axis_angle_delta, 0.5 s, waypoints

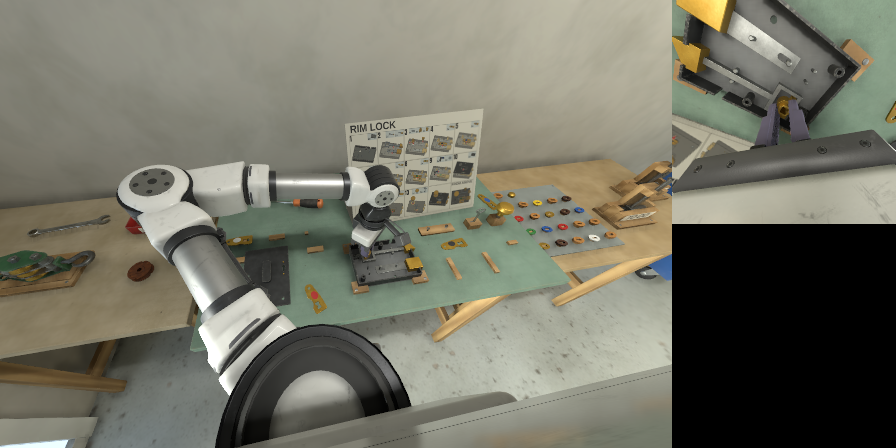R 568 -157 35, 0 0 -100, -70 71 0, 15. Base. Head -10 50. Camera 246 -13 550, 63 -11 -77, -17 -99 0

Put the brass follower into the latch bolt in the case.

position: 0.0 0.0 -0.2; gripper: 0.0
base: 0.0 0.0 0.0
head: -0.1 0.0
